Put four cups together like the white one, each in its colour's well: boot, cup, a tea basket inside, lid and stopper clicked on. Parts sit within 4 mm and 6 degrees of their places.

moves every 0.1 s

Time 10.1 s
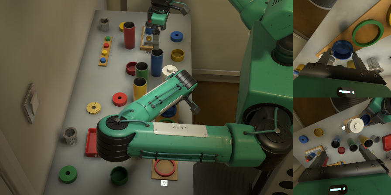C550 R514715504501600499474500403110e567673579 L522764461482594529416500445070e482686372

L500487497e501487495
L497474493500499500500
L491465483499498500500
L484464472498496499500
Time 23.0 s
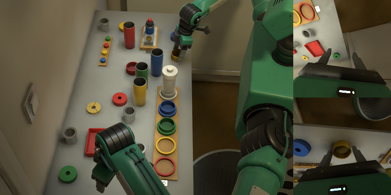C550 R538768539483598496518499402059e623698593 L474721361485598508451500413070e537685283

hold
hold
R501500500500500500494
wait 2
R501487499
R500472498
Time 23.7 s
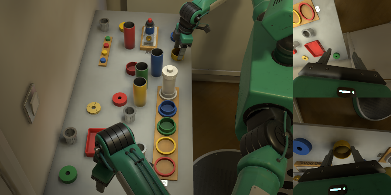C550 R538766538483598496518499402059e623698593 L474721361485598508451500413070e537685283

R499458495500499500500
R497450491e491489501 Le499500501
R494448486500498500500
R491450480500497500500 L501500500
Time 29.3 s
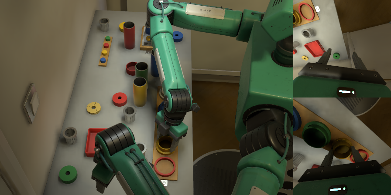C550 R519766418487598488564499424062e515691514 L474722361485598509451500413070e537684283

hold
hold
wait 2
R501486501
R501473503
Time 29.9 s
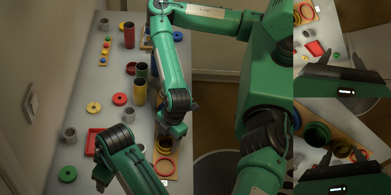C550 R519766418487599489564499424071e516690514 L474722361485598509451500413070e537684283

R498463512500501500500
R495459522500502499500
R492461532501503498500
R490467538501504498500
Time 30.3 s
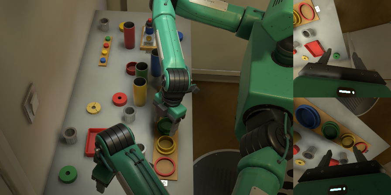C550 R517749425488599489563499422071e519681524 L474722361485598509451500413070e537684283

R487473543501505498500
R487479546501505498509
R487482548501505498500
R486484548502506498500
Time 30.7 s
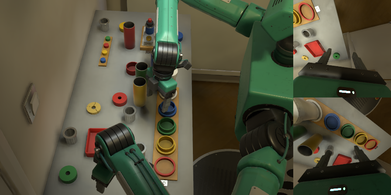C550 R510738447490599491556498417080e528677543 L474722361485598509451500413070e537685283

R486487549502506498500e524495534
R486488549501505498500e526495533
R486489550501505498500e526499531
R486491550502506498500
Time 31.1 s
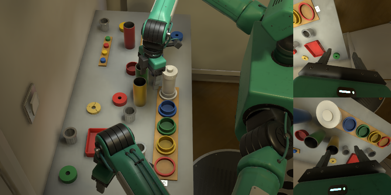C550 R503732468493600493549498413080e540676558 L474722361485598509451500413070e537684283

R486493550502506498500
R485494550502506498500
R486496551502505498500
R486499551501505498500
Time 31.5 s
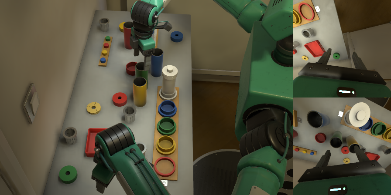C550 R496730490496600497541499409080e550677569 L474722361485598509451500413070e537684283

R486503550501506498500e519503515
R486509549502506498500
R487518544502505499500
R489528538501504499500
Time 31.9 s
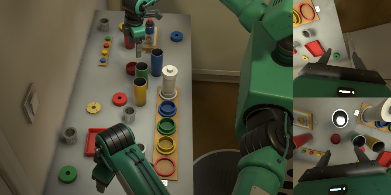C550 R490735511499600498533499406080e558681575 L474722361485598509451500413070e537685283

R493539525501503499500
R497546512
R500540503
R501530500e497511499
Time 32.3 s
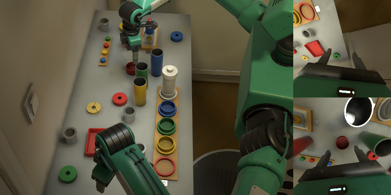C550 R487753518500600499531499405080e559689577 L474722361485598509451500413070e537685283

R501519499
R501510500
R501504500
R501501500
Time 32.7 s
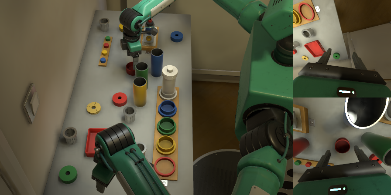C550 R488759518500600499531500405080e559691577 L474722361485598509451500413070e537684283

hold
hold
R502510500
R502519500
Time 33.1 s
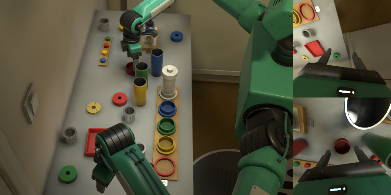C550 R488762518500600500531500405080e559692577 L474722361485598509451500413070e537684283

R501520500
R500515500
R501510500
R501505500500500500473
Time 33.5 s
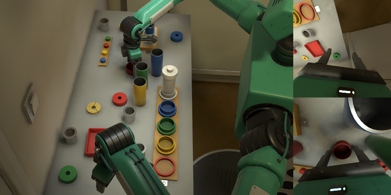C550 R488768518500600500531500405079e558695576 L474722361485598509451500413070e537684283

R501502500
R501501500
hold
hold
R501487500
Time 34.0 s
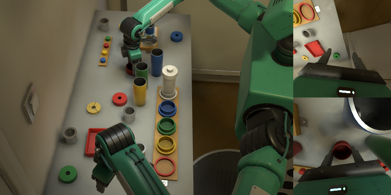C550 R488769518500600500531500405058e558696576 L474722361485598509451500413070e537684283

R502472500
R502458501
R502450500e502477500
R501447497e500475498
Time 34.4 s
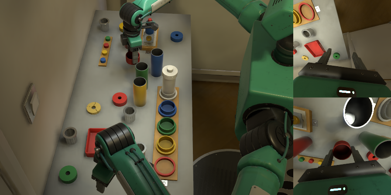C550 R488749518500600499531500405058e559688577 L474721361485598509451500413070e537684283

R502449492500499500500e498477496
R506454481500498500500
R509461469500497500500
R511473459500496500500
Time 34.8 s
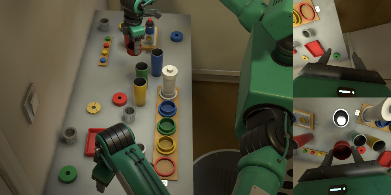C550 R490731507499600499534500406058e557679574 L474722361485598508451500413070e537685283

R512482453500495500500
R513491451500495500500
R513496449499496500500e475491476
R514500449499496500500
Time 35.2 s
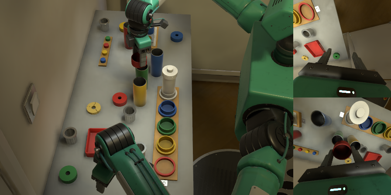C550 R495727485500600499541500409058e547675565 L474722361485598508451500413070e537685283

R514502450500495500500
R514505450500495500500
R513507450499495500500
R513508450499495500500e474499465
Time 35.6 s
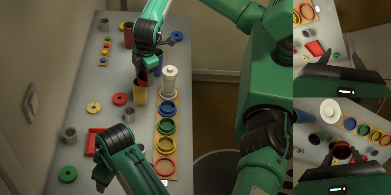C550 R501730463500600499548500412058e535674552 L474722361485598509451500413070e537685283

R513509450499495500500e475498462
R514510450500495500500
R514511451500496500500
R513511452499496500500
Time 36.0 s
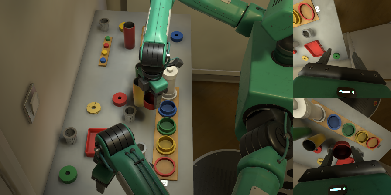C550 R507735440500600500553500415058e524673534 L474722361485598509451500413070e537684283

R513512452499495500500
R513514452499495500500
R513515452499496500500
R512517452500496501500e488508451
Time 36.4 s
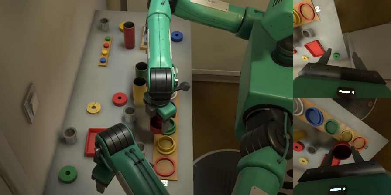C550 R512742419501600499559499419058e517677514 L474722361485598509451500413070e537684283

R512519454500495501500e491508452
R513523456499496500500e493514455
R511527460499496500500e495518460
R508527472e497517470
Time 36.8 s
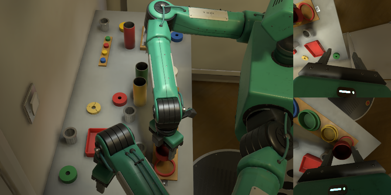C550 R516751402500600500564499423058e514682493 L474722361485598509451500413070e537684283

R505524484e499513480
R503517494499499500500e499511492
R502510499
hold
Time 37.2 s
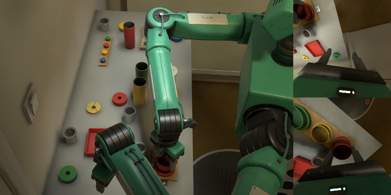C550 R517760397501600499565499424058e514686488 L474722361485598509451500413070e537684284

hold
hold
R501499501
hold
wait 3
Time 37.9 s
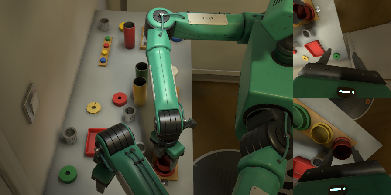C550 R517760397500600499565499424058e514687488 L474722361485598509451500413070e537684283

R501505501
R501511501501501500500
R501512501
R500510500
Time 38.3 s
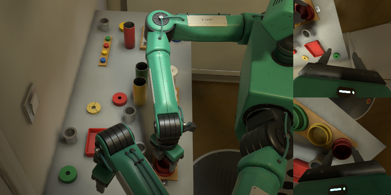C550 R517764397501600500564499423058e514689488 L474722361485598509451500413070e537684283

R500508500
R501506501
hold
hold
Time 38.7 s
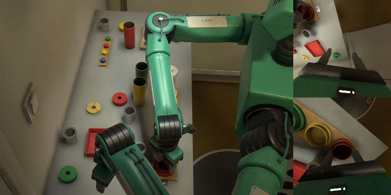C550 R517766397500600500564499423058e513690487 L474722361485598509451500413070e537684283

R501500501500500500513
hold
hold
hold
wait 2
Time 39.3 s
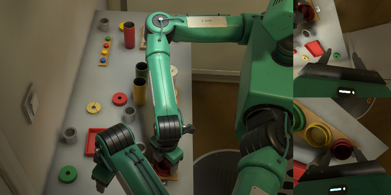C550 R517767397500600500564499423071e513690487 L474722361485598509451500413070e537684283

R501487502
R500474505500500501500
R496467517499500502500
R492465531497500503500
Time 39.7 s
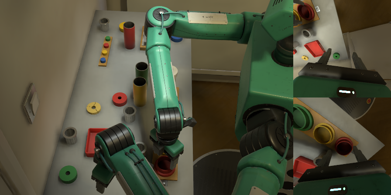C550 R517759399499600499564500424071e514685492 L474722361485598509451500413070e537684283

R489469540496500504500
R489473544496500505500
R488476545497500505500
R488479546497500504500
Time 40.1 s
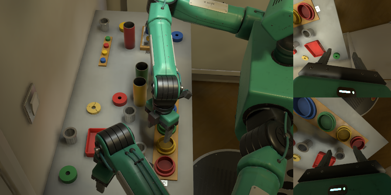C550 R511745419492599493564500423071e517678514 L474722361485598509451500413070e537684283

R488480546496500504500
R487481547496500505500
R487482547496500505500
R488483547496500505500e527497549
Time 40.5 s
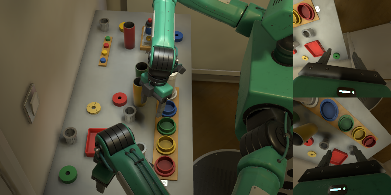C550 R504737439485598487564499424071e526676538 L474722361485598509451500413070e537684283

R487484548496500505500e530498547
R487486548497500505500
R487490549496500505500
R488495547496500505500
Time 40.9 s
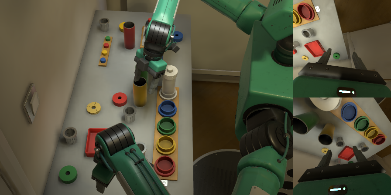C550 R498732460478596480565499424071e540677559 L474722361485598509451500413070e537684283

R490503537497500504500
R493510525498500503500
R497512512
R500508504 L501499500
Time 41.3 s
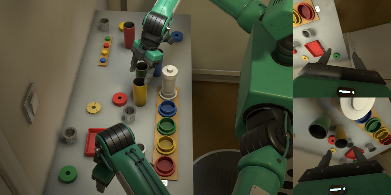C550 R495735472474594477565499424071e549682568 L474722361485598509451500413070e537684283

R502504500
hold
hold
R501499501
R501501501
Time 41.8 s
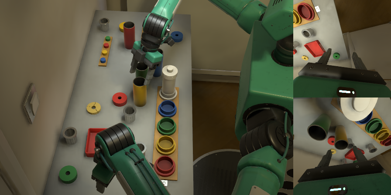C550 R495736472474594477565500424071e549683568 L474722361485598509451500413070e537684283

R501511501
R501521501
R501522501e498509499
R501518500
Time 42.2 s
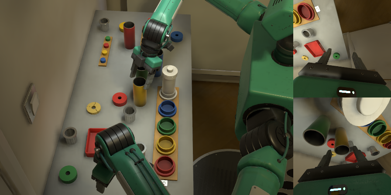C550 R495743472474594477565499424071e548686569 L474722361485598509451500413070e537684283

R501511500
R501506500500500500474
R501503501
hold
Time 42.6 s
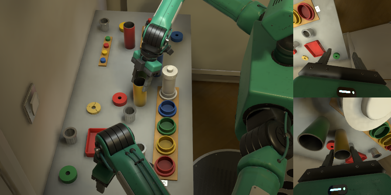C550 R495747472474594477565499424051e548688568 L474722361485598509451500413070e537684283

R501500501
hold
R501500501500500500493
R501500501500500500504
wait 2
R502487499
R503474495
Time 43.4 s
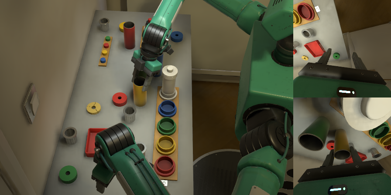C550 R495747472474594477565499424051e548687568 L474722361485598509451500413070e537684283

R508465483500502500500
R514463471500504500500
R518468461500505501500
R520478456500506501500e475476466
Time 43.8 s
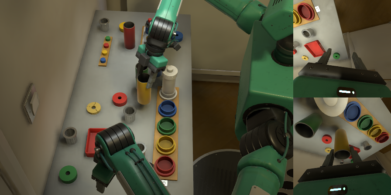C550 R499732463473594479561499421051e541678560 L474721361485598509451500413070e537684283

R521485454500507500500e473478461
R521488453499507500500e474480457
R521491452499506500500e475483455
R522494452500506500500
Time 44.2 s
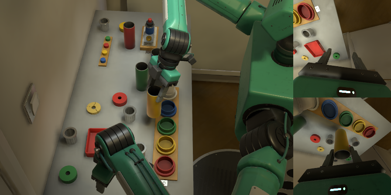C550 R508726439471594482552500415051e530668541 L474722361485598509451500413070e537684283

R522499452500506500500
R521505455499506500500
R516512466499505500500
R510517480
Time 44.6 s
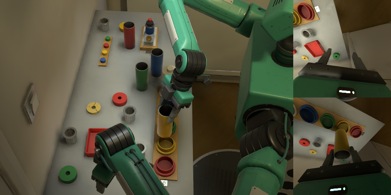C550 R517728420469594485544500410051e522665520 L474722361485598509451500413070e537684283

R506515492500501500500
R503509499
R502504501
hold
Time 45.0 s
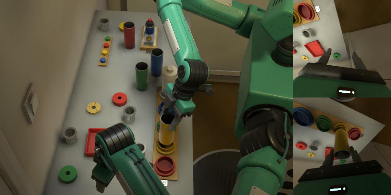C550 R518733418469594485543500410051e520667516 L474722361485598509451500413070e537684283

hold
hold
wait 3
R501506500
R500513500499500500500
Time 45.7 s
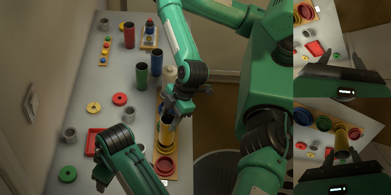C550 R518734418469594485543500410051e520668516 L474722361485598509451500413070e537684283

R501515501
R501513501
R502512500
R502512501
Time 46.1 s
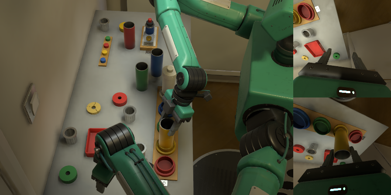C550 R518741418470594484543499410051e519672516 L474722361485598509451500413070e537684283

R501509501
R501505501
R501502501
hold
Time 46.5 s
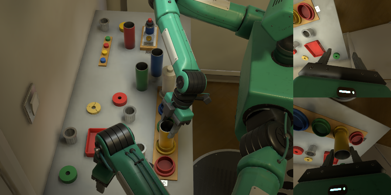C550 R518744418469594484543499410051e518673515 L474722361485598509451500413070e537684283

hold
R501501501500500500512
hold
R501500500
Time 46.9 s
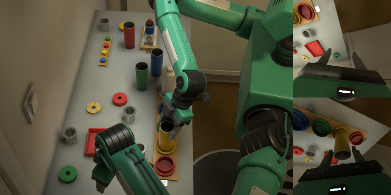C550 R518744418469594485543499410063e518674515 L474722361485598509451500413070e537684283

hold
hold
hold
R501487501
R500474503
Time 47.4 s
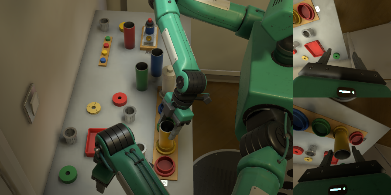C550 R518742418470594484543499410063e518673515 L474722361485598509451500413070e537684283

R497467513500501501500
R494466526500503500500
R491474539500504500500
R489484547500505500509
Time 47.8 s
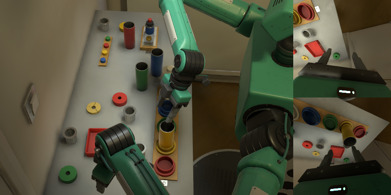C550 R515729428469594486540499408063e524666527 L474722361485598509451500413070e537684283

R488490550500505500500
R487493549500505500500e525501546
R487495550500505500500
R488496550500505500500
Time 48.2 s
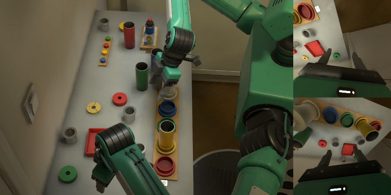C550 R509726447468594487534499406072e535667548 L474722361485598509451500413070e537685283

R488499550501505500500
R487500551501505501500
R487501550500505501500e531509533
R488503550500505500500e532509531
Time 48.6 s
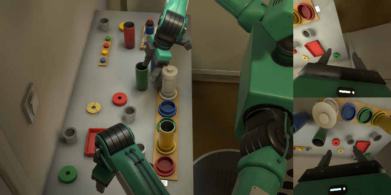C550 R502726472467594490526499403072e548671565 L474722361485598509451500413070e537684283

R488507550500505500500
R488511547500505500500
R491516535501504500500
R495518522501503500500
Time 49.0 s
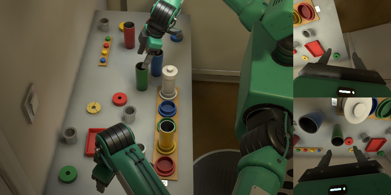C550 R497731491466594492519499402072e560678576 L474721361485598509451500413070e537685283

R499514509
R500509503
hold
hold
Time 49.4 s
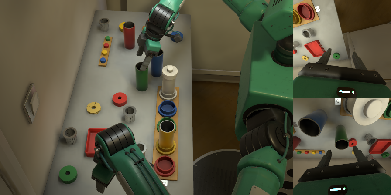C550 R496736494466594493518499402072e561680577 L474722361485598509451500413070e537684283

hold
R501512499
R501523499
R501523500
